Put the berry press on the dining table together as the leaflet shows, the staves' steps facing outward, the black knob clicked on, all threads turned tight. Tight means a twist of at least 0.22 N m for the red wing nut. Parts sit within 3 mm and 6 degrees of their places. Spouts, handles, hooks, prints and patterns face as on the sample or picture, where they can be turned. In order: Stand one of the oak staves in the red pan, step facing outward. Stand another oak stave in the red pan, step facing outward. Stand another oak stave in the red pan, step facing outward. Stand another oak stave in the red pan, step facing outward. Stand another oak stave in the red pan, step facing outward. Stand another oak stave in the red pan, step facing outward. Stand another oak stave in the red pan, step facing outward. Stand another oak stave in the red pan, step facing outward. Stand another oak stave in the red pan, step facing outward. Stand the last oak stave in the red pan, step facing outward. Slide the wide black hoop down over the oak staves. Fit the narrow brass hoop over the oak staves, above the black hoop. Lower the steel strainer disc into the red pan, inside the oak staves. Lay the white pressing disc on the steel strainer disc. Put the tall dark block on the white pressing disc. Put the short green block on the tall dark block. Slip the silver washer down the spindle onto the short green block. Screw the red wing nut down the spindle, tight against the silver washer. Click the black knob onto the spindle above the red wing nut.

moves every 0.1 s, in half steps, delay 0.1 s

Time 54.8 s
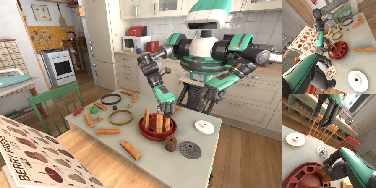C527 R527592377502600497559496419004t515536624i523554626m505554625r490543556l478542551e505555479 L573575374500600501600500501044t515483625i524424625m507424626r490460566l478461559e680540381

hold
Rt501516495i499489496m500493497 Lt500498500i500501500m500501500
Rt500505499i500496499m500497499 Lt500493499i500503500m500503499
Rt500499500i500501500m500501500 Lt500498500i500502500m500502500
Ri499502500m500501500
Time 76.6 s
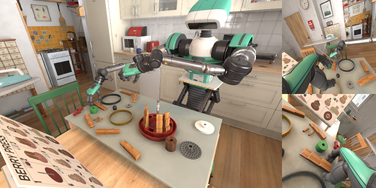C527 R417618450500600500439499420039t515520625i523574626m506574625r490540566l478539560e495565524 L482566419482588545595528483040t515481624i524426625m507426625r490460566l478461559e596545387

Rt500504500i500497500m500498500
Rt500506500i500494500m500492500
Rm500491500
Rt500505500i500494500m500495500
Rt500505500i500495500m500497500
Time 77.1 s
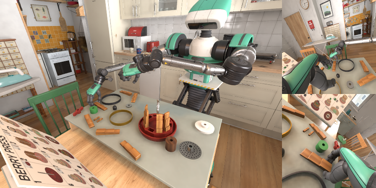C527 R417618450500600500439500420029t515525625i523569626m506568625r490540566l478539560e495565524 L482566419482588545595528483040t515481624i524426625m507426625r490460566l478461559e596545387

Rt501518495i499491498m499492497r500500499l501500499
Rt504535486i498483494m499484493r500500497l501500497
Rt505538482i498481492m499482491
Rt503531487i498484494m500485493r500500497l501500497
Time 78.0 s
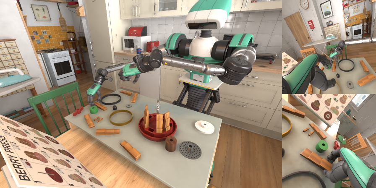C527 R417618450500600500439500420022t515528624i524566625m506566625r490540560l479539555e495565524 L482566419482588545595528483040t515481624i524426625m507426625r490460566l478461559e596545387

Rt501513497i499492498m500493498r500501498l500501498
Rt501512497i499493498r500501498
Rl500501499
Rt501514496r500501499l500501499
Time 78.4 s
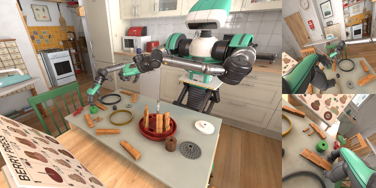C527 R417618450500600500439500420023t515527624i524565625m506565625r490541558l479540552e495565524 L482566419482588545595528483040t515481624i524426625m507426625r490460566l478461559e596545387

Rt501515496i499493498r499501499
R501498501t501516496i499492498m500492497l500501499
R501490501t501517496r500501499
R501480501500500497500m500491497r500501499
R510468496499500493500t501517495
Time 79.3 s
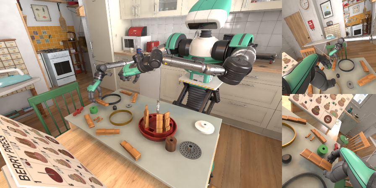C527 R423610449512599497440505420023t515527625i523566625m506565625r490543556l478542551e494562525 L482566419482588545595528483040t515481624i524426625m507426625r490460566l478461559e596545387

R592462473488498433500t501514496
R599468472486498429500t501518495i499492498m500492497 L500500500
R601468474485496428500i499491498m500491497
R602472475485496428500e507518490
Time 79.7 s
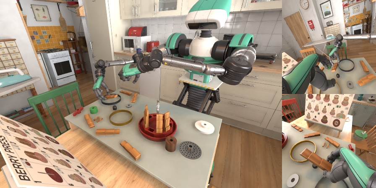C527 R442601444552584489447522418023t515527624i523565625m506565625r490543556l478542551e494562522 L482566419482588545595528483040t515481624i524426625m507426625r490460566l478461559e596545387

R602472475486498429500e508524497
R595476476489498435500
R581478479489498443500t501516496i499493498m499492497
R558484485492498460500t501515496m499493497
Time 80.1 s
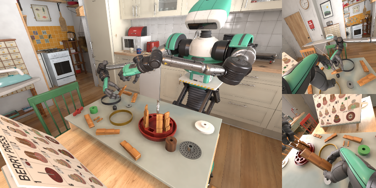C527 R464595438585550484463536415023t515527624i523565626m507565625r490543556l478542551e496567521 L482566419482588545595528483040t515481624i524426625m507426625r490460566l478461559e596545387

R535490490494500475500t501514496i500494498
R518496496497500486500t501513497
R508498497t501514497
Rt501516496i499493498
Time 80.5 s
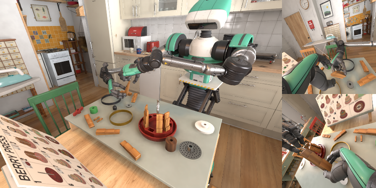C527 R472592436594530482471539413023t515527624i524565625m506565625r490543556l478542551e498571521 L482566419482588545595528483040t515481624i524426625m507426625r490460566l478461559e596545387

Rt501517495i499492498m500492497
hold
Ri499493498
L501500501t500497500i500503500m499502500
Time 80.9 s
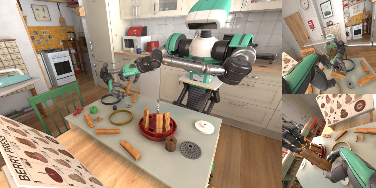C527 R473592436594529482471539413023t515527624i524565625m506565625r490543556l478542551e498571521 L482566419482588545595528483040t515481624i524426625m507426625r490460566l478461559e596545387

Rt501516496m500493498 L500506506t500495500i500505500m499504500
L497516511500500503500i500505500
L494524517t500496500i500505500m500504500e499508501
L494528517t500496500i500505500m500504500
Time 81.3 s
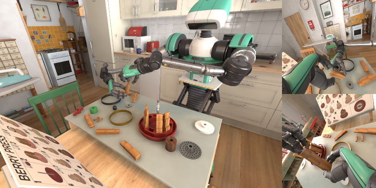C527 R473592436594529482471539413023t515527624i524565625m507565625r490543556l478542551e498571521 L482568421481587545594529483032t515476624i524430625m506429625r490460566l478461559e596546387

Rt502515496m499492497 L494522514t500496500i500505500m500504500
L496516510t500496500i500505500m500504500
Rt502514496i499493498m499493497 L499508504t500496500i500505500m500504500
Lt500496500i500505500m500504500
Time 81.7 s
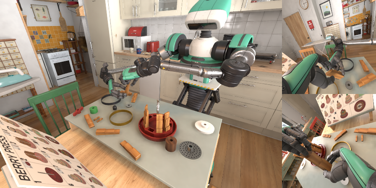C527 R473592436594529482471539413023t515527624i524565625m506565625r490543556l478542551e498571521 L481572423481587545594529483022t515472624i524436625m506434625r490460566l478461559e595548387

Lt500496500i500505500m500504500
Rt501516496i499492498m500492498 Lt500496500i500505500m500504500
Rt501518495i499491498m500492497 Lt500496500i500506500m500504501
Rt501519495m500491497 Lt500496500i500506500m500504501
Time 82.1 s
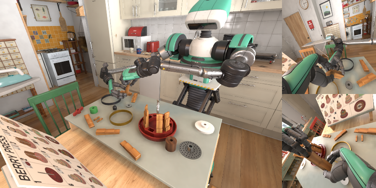C527 R473592436594529482471539413023t516527624i524565625m506565625r490543556l478542551e498571521 L481573423481587545594529483012t515467624i524442626m506439625r490460566l478461559e595548387

Rt501518495 Lt500495500i500506500m500505500
Rt501517495i499492497m500492497 Lt499500500i499501500m500506500
Rt501512497i499494498m500494498 Li499500499m500506500
Rt500504499i500498499m500498499 Lt500500499m500505500
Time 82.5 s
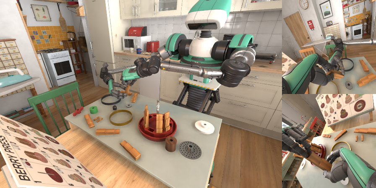C527 R473592436594529482471539413023t516527624i524565625m507565625r490543556l478542551e498571521 L481573423481587545594529483007t515467625i524445627m506445626r490460566l478461559e595548387

Rt500499500i500501500m500501500 Lt501491497i499506498m500501498
Rt500499500i500501500m500501500 Lt502481494i498510497m500504496r500500497l501499498
Rt500498500i500502500m500502500 Lt503474491i497513496m499508495
Rt500498500i500502500m500502500 Lt503475491i497513495m499510495l501499497
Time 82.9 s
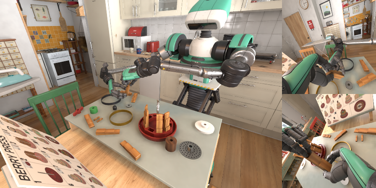C527 R473592436594529482471539413027t516525625i524567625m507567625r490543556l478542551e498571521 L481573423481587545594529483004t515465624i524447626m506445625r490460565l479461558e595548387

Rt500495500i500506500m500506500r500499502l500499501 Li497514494m499511494r500500497
Rt500492500i500509500m500509500 Ll500500498
Rt500494500r500500505l501498505 Lr500500497l500500498
Ri500504500r500499504l501499503 Li496513495r500500497l500500498
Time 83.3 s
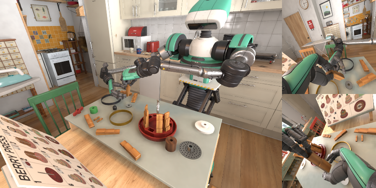C527 R473592436594529482471539413040t515519625i524574626m507574625r490542557l478541552e498571521 L481573423481587545594529483003t514464624i525447626m506445625r490460561l479460555e595548387

Rr500499507l501499506
Lr500499497l500499498
Rr500499504l500499504
Rr500500502l500500502
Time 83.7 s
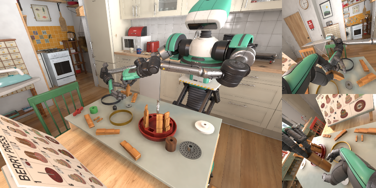C527 R473592436594529482471539413044t515517625i524577626m507577625r490541564l479539558e498571521 L481573423481587545594529483003t514464624i525447626m506445625r491459558l479460553e595548387

Lt504476491i495514494r499499499l500499499
R496498501
R489496503
R480490506 Lt505476491r500499499l500499499
R476486507499498504500 L501498499
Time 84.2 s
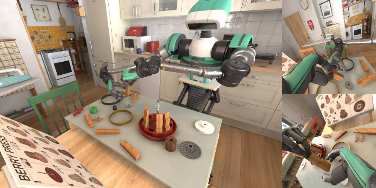C527 R472591436594529482471539413045t515517625i524577626m507577625r490541566l478539560e497571520 L481573423481587545594529483003t514464624i524447626m506445625r490458557l478459552e595548387

R483476508497494517500 L501498490499496499500
R496466510497488528500 L502500476497488497500
R516454513494482542500 L500504452493476490500
R535448516494478554500 L500506429490462484500
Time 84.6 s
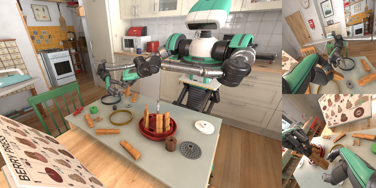C527 R468587438591539486471535411045t515517625i524577626m507577625r490541566l478539560e496568520 L481573421481588543595528486003t515464625i524447626m506445625r490458556l478458551e596547387

R548444517493474561500e496476564 L502512408487450479500
R555446519493474564500 L505516397483442477500
R559454520491472565500 L515518393482438476500e509442494
R564464521491472565500 L529520395483436474500e510446496
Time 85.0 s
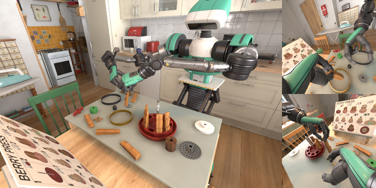C527 R476578442569572497475519405045t515517625i524577626m507577625r490541566l478539560e495563531 L481576403481594529598514516003t515464625i524447626m506445625r490458556l478458551e598539384

R568474523491472565500 L548520404483436474500
R571486523493474564500 L565522413482436476500
R568494523494476557500 L575520425482440476500
R559500520494478548500 L578520439485444476500e516470496
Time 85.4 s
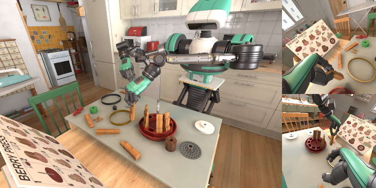C527 R487574446528596502488506401045t515517625i524577626m507577625r490541566l478539560e496558544 L490580382489599511582503557003t515464625i524447626m506445625r490458556l478458551e601529382

R542502514494484534500 L571520461489456480500
R525500509497490520500 L557516480492468486500t506477491i496515493m499511495
R513500504499496510500 L537514497494482491500
R504500501 L520508506497494494500
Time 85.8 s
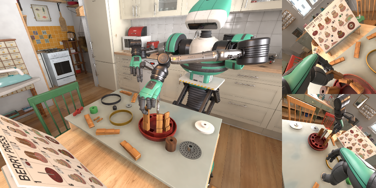C527 R496574449502600501499501400045t515517625i524577626m507577625r490541566l478539560e498554552 L505584372499600501560500580003t515465625i524447626m506445625r490458556l478458551e605525381

R501500501 L508504509
hold
L503500503
hold
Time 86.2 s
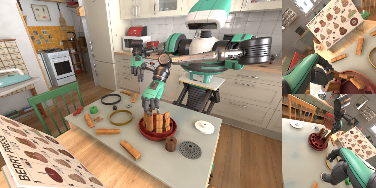C527 R496574449500600500500500400045t515517625i524577626m507577625r490541566l478539560e498553552 L507585373502600499558500582003t515465625i524447626m506445625r490458556l478458551e605525381

hold
hold
L504500504499494501500
L510502510496490504500
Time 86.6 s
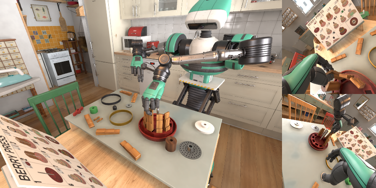C527 R496574449500600501500501400045t515517625i524577626m507577625r490541566l478539560e498553552 L508585373502600499557500582003t515465625i524447626m506445625r490458556l478458551e605525381

L511502511496488504500
L510502510496490504500
L507500507497492503500
L504500504
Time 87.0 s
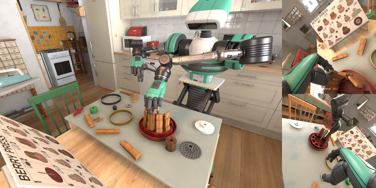C527 R496574450500600500500500400045t515517625i524577626m507577625r490541566l478539560e498553552 L510586375499600496551504586003t515465625i524447626m506445625r490458556l478458551e606525380

Li496516493m500510495
hold
hold
L500500500
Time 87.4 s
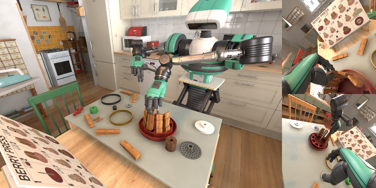C527 R496574449500600501500501400045t515517625i524577626m507577625r490541566l478539560e498553552 L510586375499600496550504587003t516466625i528450625m508445626r490458556l478458551e606525380

L500502500500502500500
L500504500
L501506499i491514493
L500506500
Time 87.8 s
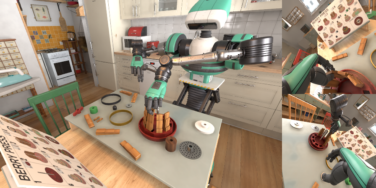C527 R496574449500600500500500400045t515517625i524577626m507577625r490541566l478539560e498553552 L510586375499600496551504586003t516466625i528450625m508445626r490458556l478458551e606525380

L500506500
L500506500
L500506500t506475491i492515493m498510494
hold
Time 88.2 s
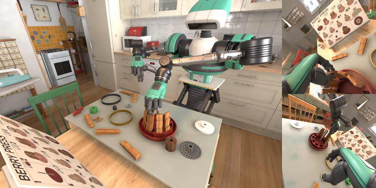C527 R496574450500600500500500400045t515517625i524577626m507577625r490541566l478539560e498553552 L510587375498600496551504586003t516466625i527450625m508445626r490458556l478458551e606525380

L501506499
L501506499i500515494m499507497
hold
hold
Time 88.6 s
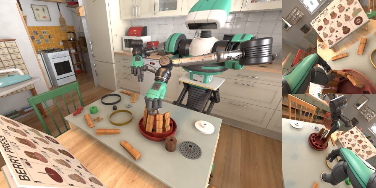C527 R496574450500600500500500400045t515517625i524577626m507577625r490541566l478539560e498553552 L510587375498600496551504586003t519465625i518447626m506448624r490458556l478458551e606525380

L501502499t501476491i501517493m499505498
L501498499
L501496499t499476490
L500494500
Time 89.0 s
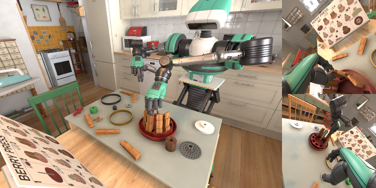C527 R496574450500600501500501400045t515517625i524577626m507577625r490541566l478539560e498553552 L510587375499600496551504586003t519466625i526448626m506447625r490458556l478458551e606525380

L500494500t499476490m499508495
hold
L501496501
hold
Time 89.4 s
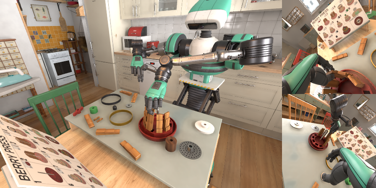C527 R496574450500600500500500400045t515517625i524577626m507577625r490541566l478539560e498553552 L510586375499600496551504586004t517466625i527449626m506446625r490458556l478458551e606525380

L500498500
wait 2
L500500500500498497500
L500498500500494494500
L499498499501490493500
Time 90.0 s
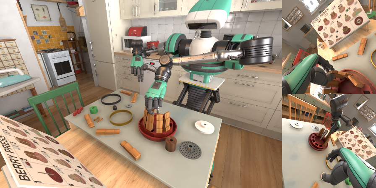C527 R496574449500600501500501400045t515517625i524577626m507577625r490541566l478539560e498553552 L510586375499600496550504586004t517466625i527449626m506446625r490458556l478458551e606525380

L499496499500488492500
L500498497500490492500i493515493m500508497
L500498500500492494500
L501498499e490492507
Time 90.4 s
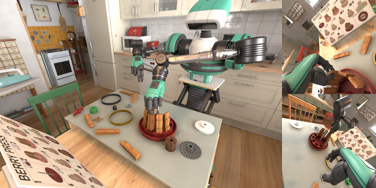C527 R496574450500600501500501400045t515517625i524577626m507577625r490541566l478539560e498553552 L510586375505600497544501590004t517466625i526449626m506446625r490458556l478458551e602525383

L501498499501498499500
hold
hold
hold
